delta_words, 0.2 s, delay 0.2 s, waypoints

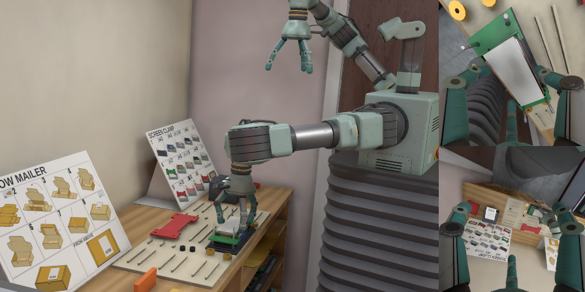R 244 65 1636, 0 100 0, -53 0 -85, 142, tips 0 -82 147, 71 41 147, -71 41 147. L 81 510 1394, 0 100 0, -95 0 33, 84, tips 0 50 147, 43 -25 147, -43 -25 147. Base. Camera 577, 1 20 98, 100 -6 0

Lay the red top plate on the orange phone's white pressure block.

R right 0 tipaway 0 L left 60 up 20 away 20 tipaway 0 open 3t500501500i500500500m498499500 B500500500
